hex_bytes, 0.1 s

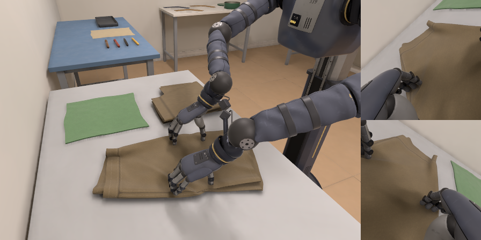R 28 510 634, 0 100 -7, -99 -1 -17, 85, tips 15 -3 124, 21 97 125, 4 97 125, -12 98 121, -28 98 106. L 34 509 445, -2 99 10, 100 1 5, 86, tips 15 4 125, 21 -97 126, 4 -97 125, -13 -98 121, -27 -95 107. Base. Camera 534, 0 56 83, 100 0 0

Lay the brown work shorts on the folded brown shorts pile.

7F67FE8208008008001CA8008008008008008008008008008008008008008008007FB8008158008008002557FE7B980E80080F8017FF81180480081A80080081A80D800800800
